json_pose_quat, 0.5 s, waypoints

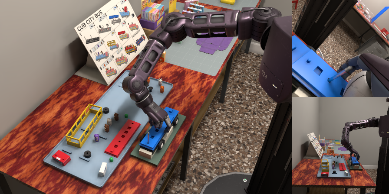R 436 -141 65, -1 3 -100, -74 67 3, 45, tips 14 11 105, 20 69 105, 5 70 106, -9 36 47, -18 35 43. Base. Camera 717 696 987, -20 -73 -66, -97 26 0
{"arm": {"position": [0.436, -0.141, 0.065], "rotation": [0.003, -0.404, 0.915, 0.016], "gripper": 0.045, "thumb": [0.014, 0.011, 0.105], "index": [0.020, 0.069, 0.105], "middle": [0.005, 0.070, 0.106], "ring": [-0.009, 0.036, 0.047], "little": [-0.018, 0.035, 0.043]}, "base": [0.000, 0.000, 0.000]}

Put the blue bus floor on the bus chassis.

{"arm": {"position": [0.436, -0.142, 0.058], "rotation": [0.006, -0.404, 0.915, 0.014], "gripper": 0.031, "thumb": [0.017, 0.041, 0.097], "index": [0.019, 0.053, 0.103], "middle": [0.005, 0.053, 0.101]}}
